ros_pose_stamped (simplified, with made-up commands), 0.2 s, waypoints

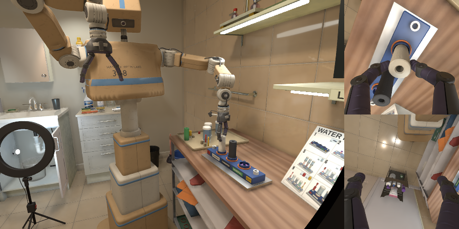R 292 -190 1271, 0 0 -100, 0 100 0, 126, tips 0 -74 146, 0 74 147. L 395 381 935, 1 0 -100, -36 93 0, 28, tips 0 20 144, 0 -24 145. Base. Camera 1074 -341 1286, -84 50 -22, 52 86 -2
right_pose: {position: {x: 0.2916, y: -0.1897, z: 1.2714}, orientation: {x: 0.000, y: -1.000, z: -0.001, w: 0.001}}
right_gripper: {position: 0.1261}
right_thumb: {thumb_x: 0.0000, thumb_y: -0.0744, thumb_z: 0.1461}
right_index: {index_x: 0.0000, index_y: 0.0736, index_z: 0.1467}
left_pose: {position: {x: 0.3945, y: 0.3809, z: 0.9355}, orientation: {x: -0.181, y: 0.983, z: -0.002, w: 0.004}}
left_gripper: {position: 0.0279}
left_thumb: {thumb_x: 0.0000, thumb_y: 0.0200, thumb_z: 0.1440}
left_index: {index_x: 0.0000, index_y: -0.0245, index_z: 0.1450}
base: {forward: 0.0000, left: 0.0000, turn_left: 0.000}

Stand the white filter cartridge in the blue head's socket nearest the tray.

right_pose: {position: {x: 0.2934, y: -0.1881, z: 1.2715}, orientation: {x: -0.001, y: -1.000, z: 0.000, w: 0.000}}
left_pose: {position: {x: 0.3941, y: 0.3804, z: 0.9345}, orientation: {x: -0.178, y: 0.984, z: -0.001, w: 0.000}}
left_gripper: {position: 0.0132}
left_thumb: {thumb_x: 0.0000, thumb_y: -0.0092, thumb_z: 0.1294}
left_index: {index_x: 0.0000, index_y: 0.0214, index_z: 0.1199}
base: {forward: -0.0006, left: 0.0001, turn_left: 0.000}
